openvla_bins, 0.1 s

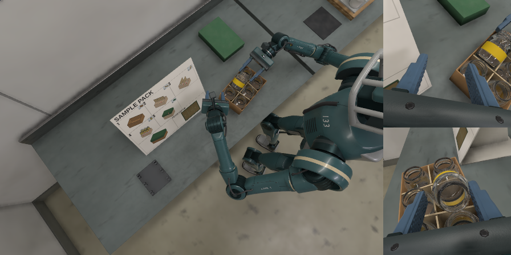R 266 -257 1082, -68 69 26, -68 -72 14, 60. L 105 -150 1012, 7 -66 75, 100 9 -2, 55. Base. Camera 1121, 0 -21 -98

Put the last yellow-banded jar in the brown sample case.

129 128 129 126 126 128 139 128 128 128 128 128 128 128 128 128 128
